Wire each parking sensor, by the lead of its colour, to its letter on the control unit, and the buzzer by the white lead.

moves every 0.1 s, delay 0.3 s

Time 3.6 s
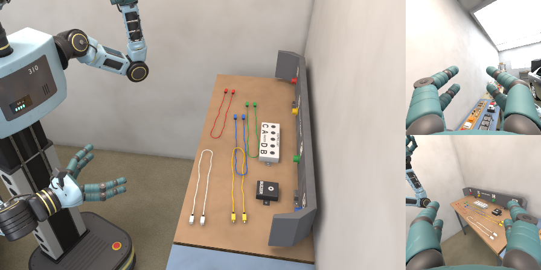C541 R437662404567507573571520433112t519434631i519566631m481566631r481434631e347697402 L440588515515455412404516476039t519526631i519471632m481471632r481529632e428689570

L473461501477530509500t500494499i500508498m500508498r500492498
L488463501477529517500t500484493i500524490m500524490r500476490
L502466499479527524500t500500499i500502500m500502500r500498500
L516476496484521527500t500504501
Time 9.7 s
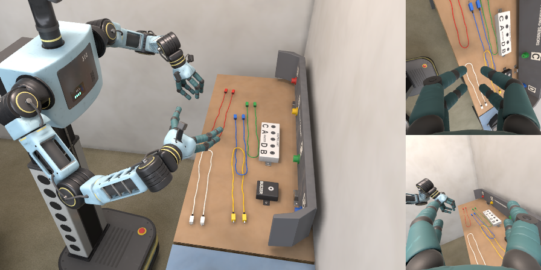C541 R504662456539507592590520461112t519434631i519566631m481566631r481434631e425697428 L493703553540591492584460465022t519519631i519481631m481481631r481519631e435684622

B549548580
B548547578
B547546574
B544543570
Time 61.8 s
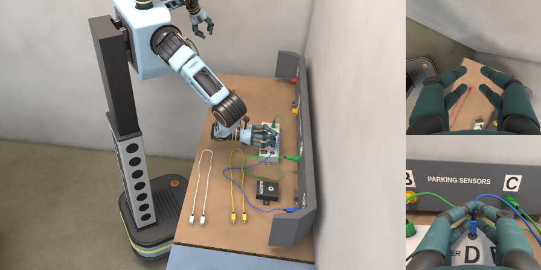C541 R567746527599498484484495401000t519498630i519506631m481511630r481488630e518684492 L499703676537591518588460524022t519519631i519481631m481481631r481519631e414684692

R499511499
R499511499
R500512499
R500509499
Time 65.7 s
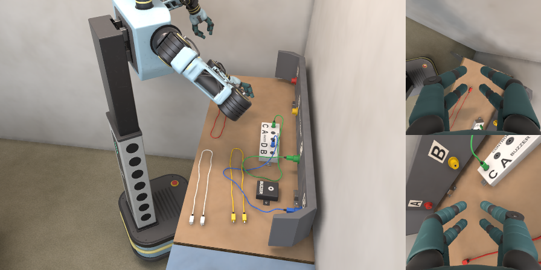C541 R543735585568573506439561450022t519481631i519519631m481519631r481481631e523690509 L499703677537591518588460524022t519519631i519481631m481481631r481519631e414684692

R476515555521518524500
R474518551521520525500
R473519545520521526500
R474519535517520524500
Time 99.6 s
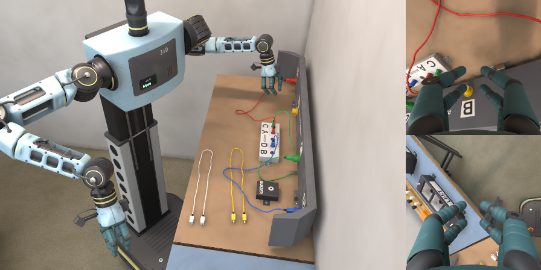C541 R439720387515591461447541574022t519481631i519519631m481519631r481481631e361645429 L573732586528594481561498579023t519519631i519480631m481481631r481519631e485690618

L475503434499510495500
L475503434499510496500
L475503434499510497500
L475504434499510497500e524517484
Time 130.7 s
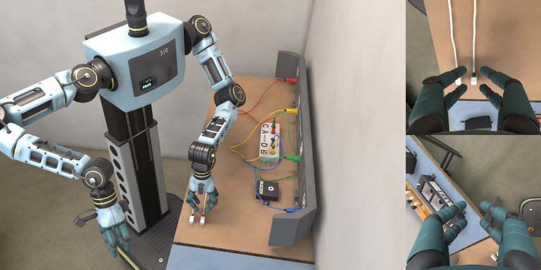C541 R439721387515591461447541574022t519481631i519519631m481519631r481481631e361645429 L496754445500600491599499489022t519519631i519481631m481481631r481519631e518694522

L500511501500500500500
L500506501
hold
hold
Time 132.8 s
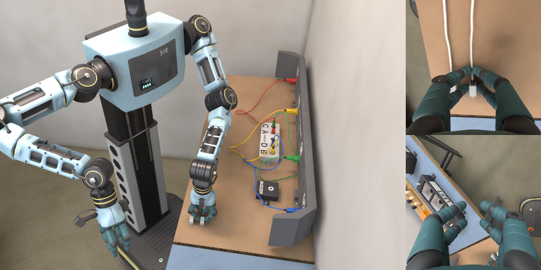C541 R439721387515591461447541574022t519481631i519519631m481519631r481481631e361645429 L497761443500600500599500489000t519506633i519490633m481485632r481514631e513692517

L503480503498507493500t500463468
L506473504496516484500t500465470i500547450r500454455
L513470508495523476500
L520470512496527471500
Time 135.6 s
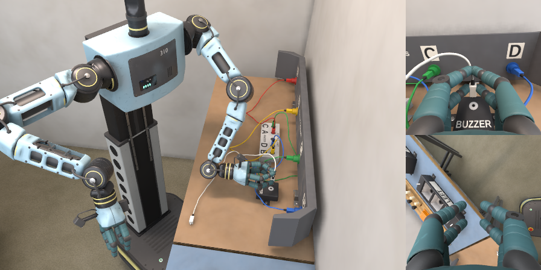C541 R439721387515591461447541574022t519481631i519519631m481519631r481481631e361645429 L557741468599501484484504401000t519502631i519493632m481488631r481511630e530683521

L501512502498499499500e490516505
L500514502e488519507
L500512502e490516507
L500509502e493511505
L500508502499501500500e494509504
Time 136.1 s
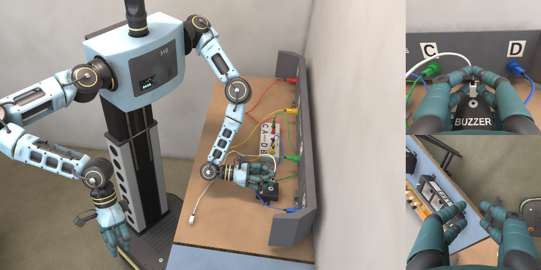C541 R439721387515591461447541574022t519481631i519519631m481519631r481481631e361645429 L557744468599500485485503401000t519502631i519493632m481488631r481511630e527687522

L500508501e494508502
L500508502
L500509502
L500510502
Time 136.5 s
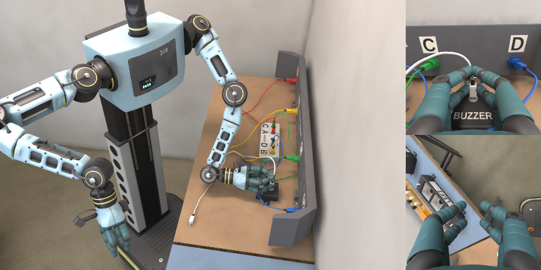C541 R439721387515591461447541574022t519481631i519519631m481519631r481481631e361645429 L557747468599499484484502401000t519502631i519493632m481488631r481511630e525691523

L501510501e491509503
L501510501e491510504
Le493508504
hold
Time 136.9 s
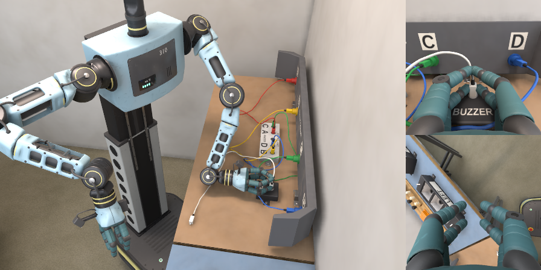C541 R439720387516591461447541574022t519481631i519519631m481519631r481481631e361645429 L557749468599498484484501401000t519502631i519493632m481488631r481511630e523693524

L501510501501500502500
hold
hold
L501506501
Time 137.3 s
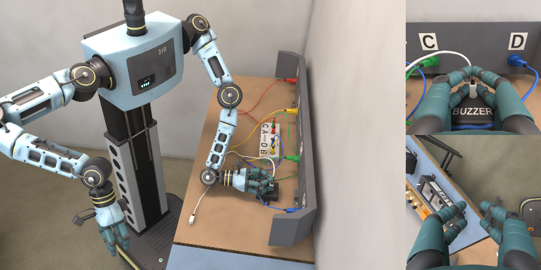C541 R438720387516591461447541574022t519481631i519519631m481519631r481481631e361645429 L557749468599497484484501401000t519502631i519493632m481488631r481511630e522694525

L501504501
L501501501
L501499502
L501498502
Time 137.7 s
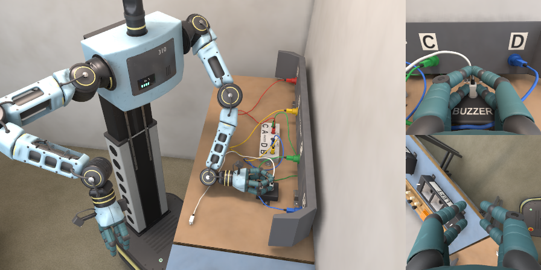C541 R438720387516591461447541574022t519481631i519519631m481519631r481481631e361645429 L557749468599498484484502401000t519502631i519493632m481488631r481511630e523694525

hold
hold
hold
L501500501t500466471i500547451m500547456r500454456
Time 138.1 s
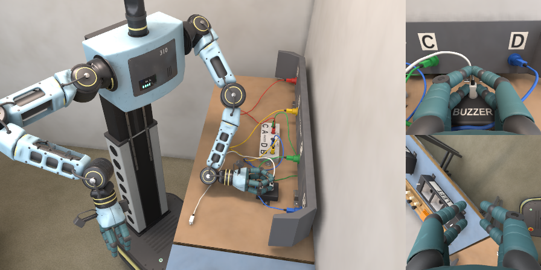C541 R439721387515591461447541574022t519481631i519519631m481519631r481481631e361645429 L557748468599499484484502401000t519502631i519493632m481488631r481511630e524693525

Lt500476481i500539467m500539470r500462470
L500500502t500498495i500514490m500516491r500485491
L498500502t500515500i500491499m500496500r500506500
L493498503499500501500t500517501i500486500m500493500r500509500
L485495504498500503500t499517502i500484501m500492501r500509501
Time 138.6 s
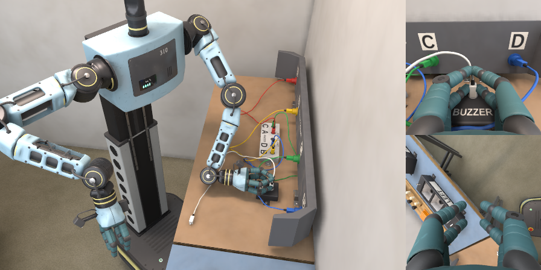C541 R439720387515591461447541574022t519481631i519519631m481519631r481481631e361645429 L557748468599499484484502401000t519502630i519493631m481488631r481511630e524693525

L474490508493501511500t500507501i500490501r500506501
L464485511488502521500i500497500m500498500r500502500
L459481513484501529500t500498500i500501500r500499500
L459479513481499532500m500501500r500499500
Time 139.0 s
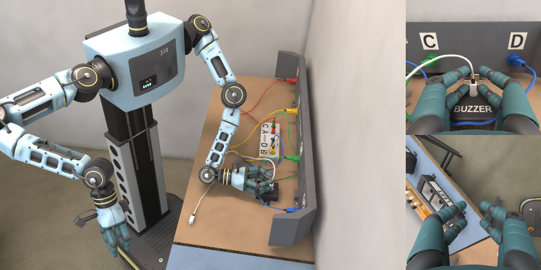C541 R439721387515591461447541574022t519481631i519519631m481519631r481481631e361645429 L554747469599502484484500401023t519520631i519481631m481482631r481519631e526692526

L463478509477497534500
L468478504475494535500
L467481496473491536500
L462486489474489537500
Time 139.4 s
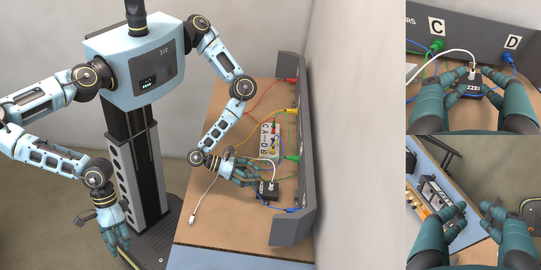C541 R439721387515591461447541574022t519481631i519519631m481519631r481481631e361645429 L539742473593532480487475404022t519519631i519481631m481481631r481519631e536688533

L454493483475486537500
L449498478477485538500
L445504475480483538500
L445508473482482538500
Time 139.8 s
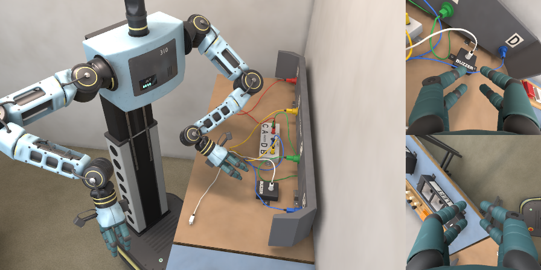C541 R439721387515591461447541574022t519481631i519519631m481519631r481481631e361645429 L526737470574562473516446418022t519519631i519481631m481481631r481519631e537690539

L447513473485480538500
L450516473488479538500
L458518477491480536500
L467518481493482533500
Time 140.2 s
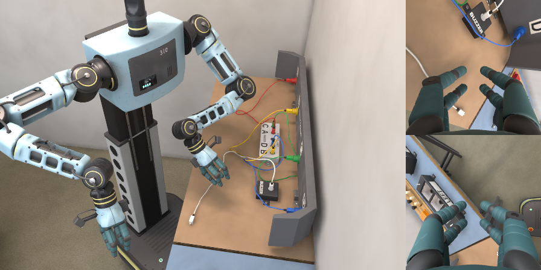C541 R439721387515591461447541574022t519481631i519519631m481519631r481481631e361645429 L507739460547583468558445440022t519519631i519481631m481481631r481519631e528698537

L477517486495484528500
L485516490497486524500
L491513494498489519500
L495510497499492514500
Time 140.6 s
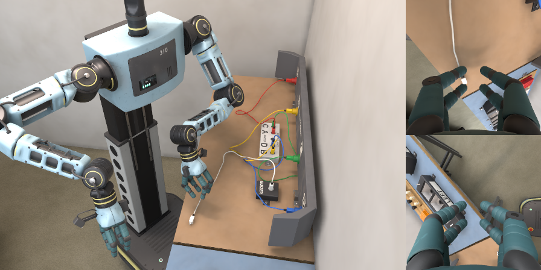C541 R439721387515591461447541574022t519481631i519519631m481519631r481481631e361645429 L492745452517593467588471463022t519519631i519481631m481481631r481519631e519704537

L498506499499496508500
hold
hold
hold
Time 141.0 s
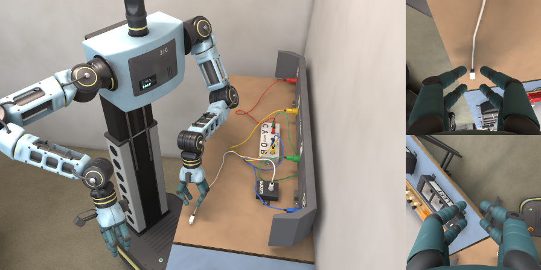C541 R439721387515591461447541574022t519481631i519519631m481519631r481481631e361645429 L488750449500594466597491476022t519519631i519481631m481481631r481519631e516706539

L500499501505500500500
L500500499510501500500
L500502496516501499500
L500506493520501499500
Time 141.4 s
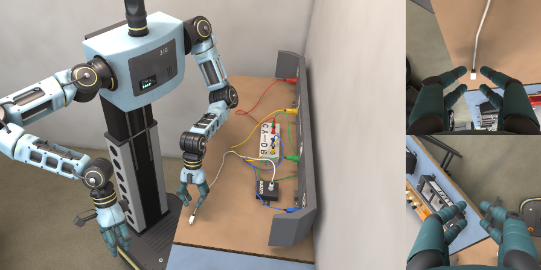C541 R439721387515591461447541574022t519481631i519519631m481519631r481481631e361645429 L488750449499594467597493477022t519519631i519481631m481481631r481519631e516706538

L500511491521501498500
L500515491519501499500
L500518493513501499500
L500519496
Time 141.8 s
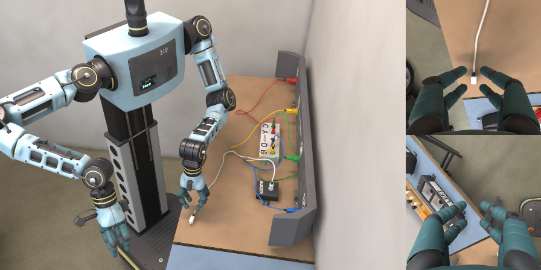C541 R439721387515591461447541574022t519481631i519519631m481519631r481481631e361645429 L488753447499599488597498474022t519519631i519481631m481481631r481519631e512701526

L500516499
L501511501
L500506501
hold
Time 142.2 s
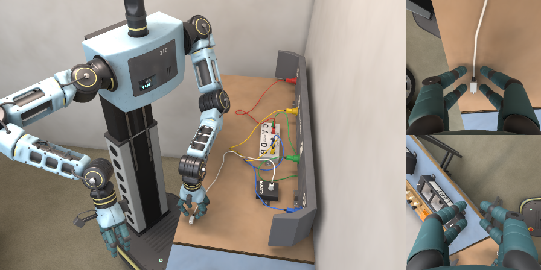C541 R439721387515591461447541574022t519481631i519519631m481519631r481481631e361645429 L488759444500600500596500473022t519519631i519481631m481481631r481519631e507696519

hold
hold
hold
L501500503t500496500i500504500m500505500r500495500
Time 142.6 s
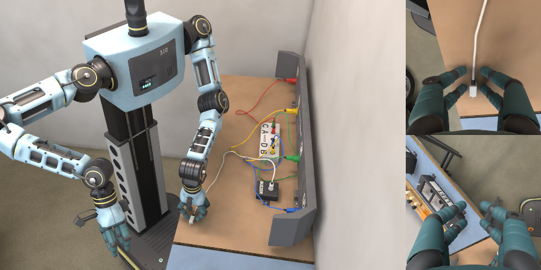C541 R439721387515591461447541574022t519481631i519519631m481519631r481481631e361645429 L488761444500600500596500473022t519519631i519481631m481481631r481519631e506697519

hold
L500500502t500495500i500504500m500505500r500495500
Lt500495500i500504500m500505500r500495500
L499499500t500496500i500504500m500505500r500495500
Lt500495500i500504500m500501500r500499500
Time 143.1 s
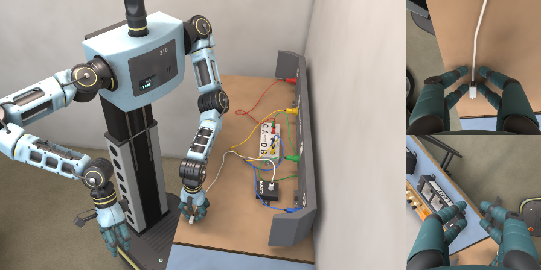C541 R439721387515591461447541574022t519481631i519519631m481519631r481481631e361645429 L488761445500600500596500473015t519515631i519484631m481485631r481515631e506697519

Lt500495500i500504500r500500499
L500500501t500495500i500504500m500500499r500500499
Lt500495500i500504500
Lt500495500i500504500
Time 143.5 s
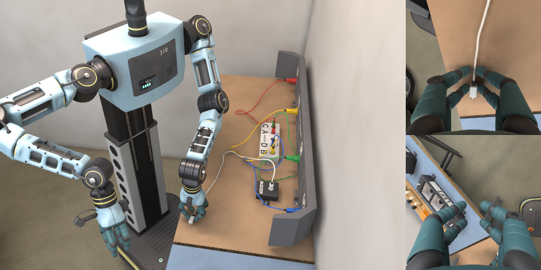C541 R439721387515591461447541574022t519481631i519519631m481519631r481481631e361645429 L488761444500600500596500473005t519510631i519488631m481486632r481514632e506697519

Lt500495500i500505500
Lt500494500
Li500507499
Lt500497499i500508499
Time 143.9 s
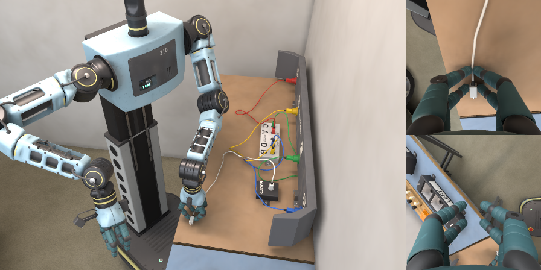C541 R439721387515591461447541574022t519481631i519519631m481519631r481481631e361645429 L488761444500600500596500473000t519506632i519490632m481486631r481515631e506696518

Lt500487493i500519491m500515494r500485494
Lt500473482i500538473m500535479r500465479
Lt500462469i500548451m500547459r500453459
L501495502t500462467i500549448m500547456r500453456
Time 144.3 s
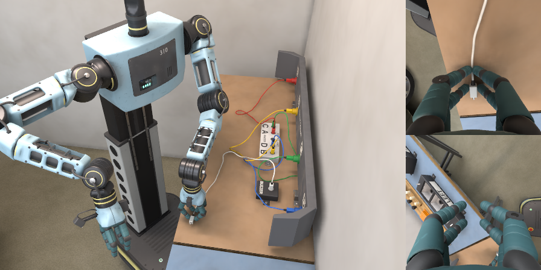C541 R439721387515591461447541574022t519481631i519519631m481519631r481481631e361645429 L488761444500600500596500473000t519506633i519491633m481486631r481514631e506696518

L501487502t500464469
L507475510t500465470
L516465522
L526463535500501499500
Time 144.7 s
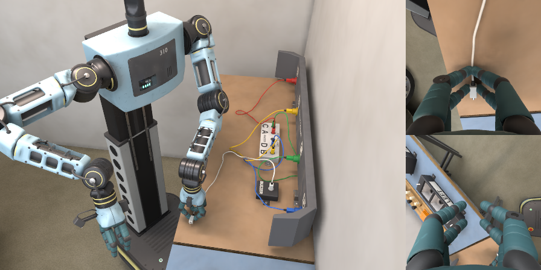C541 R439721387515591461447541574022t519481631i519519631m481519631r481481631e361645429 L488760444500600500596500473000t519502630i519493632m481488630r481511630e507697519

L534467545500502498500
L539474550500507493500
L541479552500514486500
L542482553500519479500
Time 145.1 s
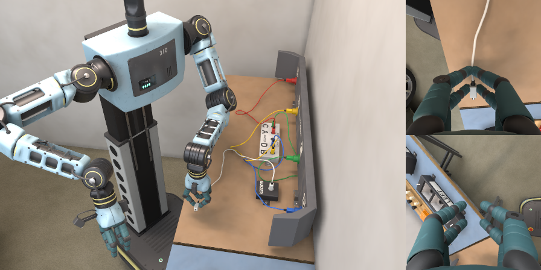C541 R439721387515591461447541574022t519481631i519519631m481519631r481481631e361645429 L496748454501600499596499472000t519502630i519493632m481488630r481511630e517700528

L542484553501522476500
L542485554503522476500
L543487554504521476500
L544488554506520476500
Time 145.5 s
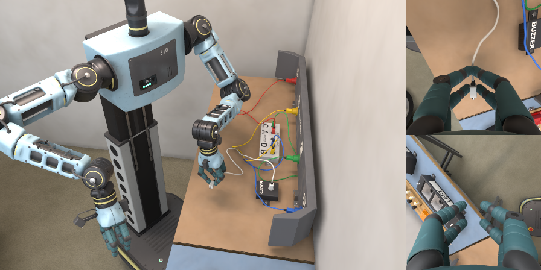C541 R439721387515591461447541574022t519481631i519519631m481519631r481481631e361645429 L510741472521598495586479454000t519502630i519493632m481488630r481511630e531699543

L544490554507519476500
L543491554508519475500
L544492554509518475500
L544493554511517474500
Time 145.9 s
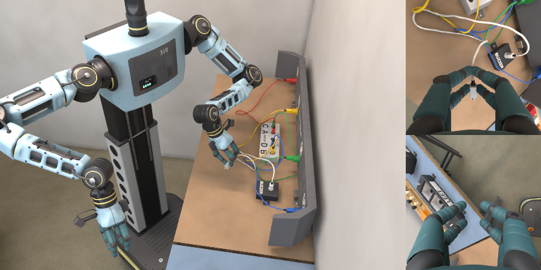C541 R439721387515591461447541574022t519481631i519519631m481519631r481481631e361645429 L526736491547588492563460433000t519502630i519493632m481488630r481511630e543692559

L544495554512516473500
L544497553514516472500
L544499553516516470500
L543503551518515468500
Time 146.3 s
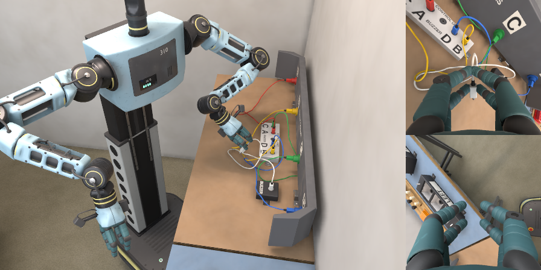C541 R439721387515591461447541574022t519481631i519519631m481519631r481481631e361645429 L540734507567573489537454419000t519502630i519493632m481488630r481511630e548684572

L541506547519513466500
L535509539520511467500r500454457
L528511530519508470500
L520512520517505474500
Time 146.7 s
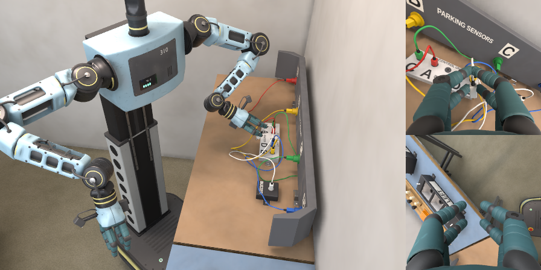C541 R439720387515591461447541574022t519481631i519519631m481519631r481481631e361645429 L558733528589543486501467406000t519502630i519493632m481488630r481511630e548674590

L515513512515503477500e494520492
L510512506512502481500e492522491
L506511503510501484500e492520493
L503507502507500490500e494514494
